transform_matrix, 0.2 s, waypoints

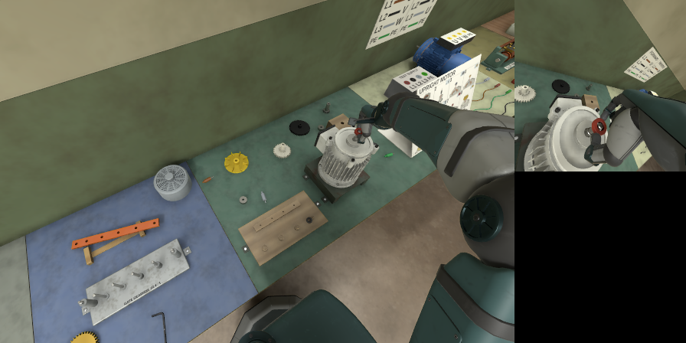R 510 477 1051, 0 0 -100, 70 71 0, 17, tips 17 24 106, 17 68 108, 7 44 63. Base. Head 58 58. Camera -24 232 1609, 28 45 -85, 85 -53 0
matrix: -0.710 0.704 0.001 0.510 0.704 0.710 0.003 0.477 0.001 0.003 -1.000 1.051; gripper: 0.017; thumb: 0.017 0.024 0.106; index: 0.017 0.068 0.108; middle: 0.007 0.044 0.063
base: 0.000 0.000 0.000
head: 1.014 1.012

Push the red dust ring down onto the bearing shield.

matrix: -0.711 0.703 0.000 0.510 0.703 0.711 0.004 0.477 0.003 0.003 -1.000 1.051; gripper: 0.016; thumb: 0.017 0.025 0.106; index: 0.017 0.069 0.107; middle: 0.007 0.043 0.071
head: 1.012 1.011
